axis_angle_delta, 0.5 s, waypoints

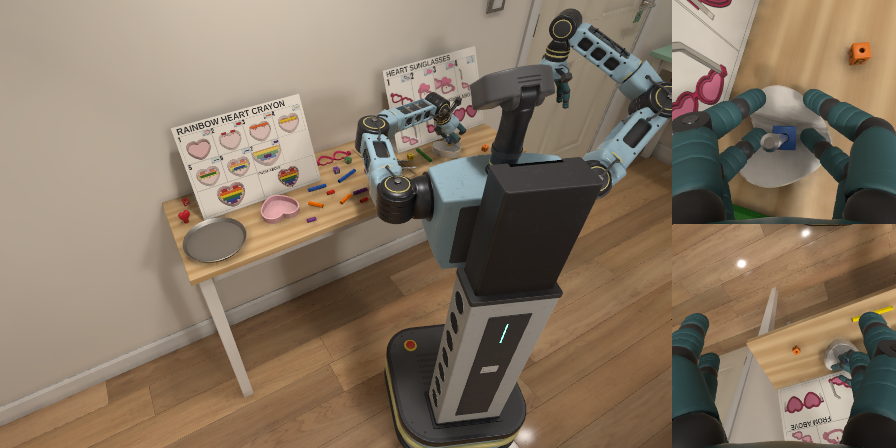R 395 -264 296, 0 0 -100, 0 100 0, 112, tips 19 -66 131, 19 66 131, -19 66 131, -19 -66 131. L 622 -99 71, 40 -49 -77, -81 -59 -5, 28, tips 19 22 131, 19 -22 131, -19 -23 131, -19 22 131. Base. Camera -714 435 923, 73 -5 -68, -10 -99 -4

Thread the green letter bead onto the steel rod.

right position: 0.0 0.0 0.0; rotation: -0.70 -0.71 -0.02 0.1
left position: -2.6 8.7 2.6; rotation: -0.26 0.07 0.96 1.3; gripper: 2.8; thumb: 0.0 0.0 0.0; index: 0.0 0.0 0.0; middle: 0.0 0.0 0.0; ring: 0.0 0.1 0.0
